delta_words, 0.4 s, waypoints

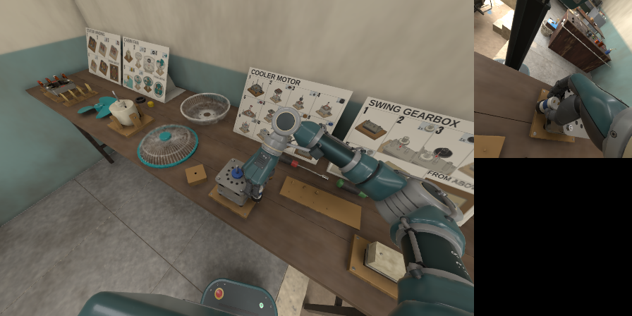R 67 457 259, 1 100 0, -70 1 -72, 22, tips 15 27 124, 24 62 125, 6 65 125, -11 43 56, -22 42 51. Base. Camera 558, 0 76 65, 100 0 0

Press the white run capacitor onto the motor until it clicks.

R down 4 tipaway 0 close 15t502525491i498489496m500487495r500500500l501500500 B500500500
